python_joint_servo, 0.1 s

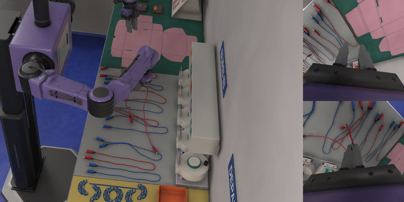R joints 94 26 86 97 -45 -98 58, 453 -10 1016, -15 17 -98, -63 74 22, 3. L joints 147 107 44 126 -53 -120 26, 385 401 1033, 14 -11 -98, 64 77 0, 28. Torso joints 799. Base. Camera 500 -1442 2329, 1 72 -70, 99 7 9
right.servo_j([1.645, 0.462, 1.500, 1.690, -0.793, -1.703, 1.015])
right.gripper.move(0.003)
left.servo_j([2.574, 1.876, 0.765, 2.200, -0.927, -2.086, 0.450])
left.gripper.move(0.028)
torso.move(0.799)
base.move(0.000, 0.000, 0.000)

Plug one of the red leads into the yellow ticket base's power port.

right.servo_j([1.532, 0.361, 1.483, 1.665, -0.897, -1.587, 0.984])
right.gripper.move(0.000)
left.servo_j([2.574, 1.874, 0.768, 2.199, -0.922, -2.088, 0.452])
torso.move(0.798)
